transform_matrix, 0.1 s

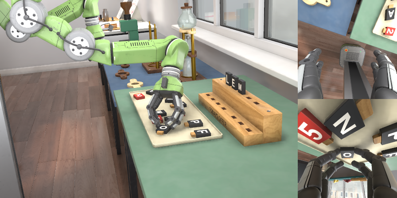R 396 -400 29, -39 -41 -82, 72 -69 0, 32, tips 18 -24 146, 18 24 146, -18 18 145, -18 -18 145. L 346 169 147, 6 -5 -100, 10 -99 5, 126, tips 18 74 147, 18 -74 147, -18 -74 147, -18 74 147. Base. Camera -14 -1406 460, 33 89 -31, 93 -36 -8
right matrix: 0.567 0.725 -0.392 0.396 0.595 -0.689 -0.414 -0.400 -0.570 0.001 -0.821 0.029; gripper: 0.032; thumb: 0.018 -0.024 0.146; index: 0.018 0.024 0.146; middle: -0.018 0.018 0.145; ring: -0.018 -0.018 0.145
left matrix: 0.994 0.097 0.058 0.346 0.099 -0.994 -0.048 0.169 0.053 0.053 -0.997 0.147; gripper: 0.126; thumb: 0.018 0.074 0.147; index: 0.018 -0.074 0.147; middle: -0.018 -0.074 0.147; ring: -0.018 0.074 0.147
base: 0.000 0.000 0.000

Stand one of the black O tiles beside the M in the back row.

right matrix: 0.561 0.725 -0.400 0.395 0.594 -0.689 -0.414 -0.400 -0.576 -0.005 -0.818 0.028; gripper: 0.016; thumb: 0.018 -0.011 0.142; index: 0.018 0.005 0.140; middle: -0.018 0.006 0.140; ring: -0.018 -0.006 0.141
